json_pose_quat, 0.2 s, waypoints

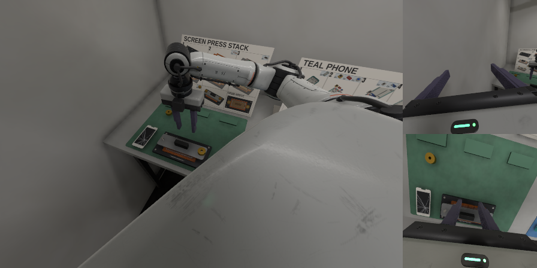R 431 -252 81, -1 0 -100, -86 -51 1, 50. L 361 385 427, 91 -41 -11, -41 -91 0, 128. Base. Head -42 52. Camera 125 -50 506, 45 -41 -79, -68 -74 0
{"right": {"position": [0.431, -0.252, 0.081], "rotation": [0.003, 0.869, -0.496, -0.003], "gripper": 0.050}, "left": {"position": [0.361, 0.385, 0.427], "rotation": [0.139, 0.729, -0.157, 0.652], "gripper": 0.128}, "base": [0.000, 0.000, 0.000], "head": [-0.741, 0.914]}

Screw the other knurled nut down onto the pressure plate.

{"right": {"position": [0.482, -0.260, 0.077], "rotation": [-0.001, 0.947, -0.321, 0.003]}, "head": [-0.740, 0.914]}
